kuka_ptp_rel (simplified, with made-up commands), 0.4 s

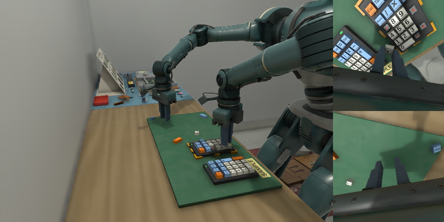R joints 88 38 -109 81 -88 71 19, 518 -236 61, -3 -2 -100, 40 -92 0, 25. L joints 94 20 -115 107 -93 67 32, 374 45 71, -2 1 -100, -82 -57 1, 16. Torso joints 396. Base. Camera 709 652 447, -20 -91 -37, -97 23 -3

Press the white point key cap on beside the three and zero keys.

R: PTP_REL {A1 -2.33, A2 3.05, A3 1.42, A4 -11.97, A5 2.22, A6 0.36, A7 -23.19}
L: PTP_REL {A1 -3.04, A2 -7.49, A3 2.71, A4 -3.19, A5 0.12, A6 1.78, A7 43.81}
L: GRIP(11.2)
